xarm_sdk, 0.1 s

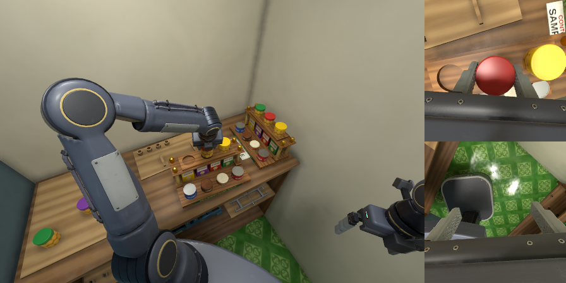R 310 -288 233, 0 0 -100, 0 -100 0, 110. L 482 240 186, 32 19 -93, 50 -86 0, 53. Base. Head 23 46. Camera 46 31 727, 63 27 -73, 39 -92 0
right.set_servo_cartesian([309.9, -288.3, 232.6, 180.0, 0.1, 0.0])
right.set_gripper_position(850)
left.set_servo_cartesian([481.6, 240.0, 185.6, -179.8, -21.6, 30.1])
left.set_gripper_position(409)
base.move(0.0, 0.0, 0.0)
head.move(22.8, 46.5)

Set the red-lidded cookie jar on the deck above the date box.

right.set_servo_cartesian([310.2, -288.5, 232.4, 180.0, 0.1, 0.0])
left.set_servo_cartesian([482.3, 241.0, 181.8, -179.8, -21.6, 30.1])
left.set_gripper_position(333)
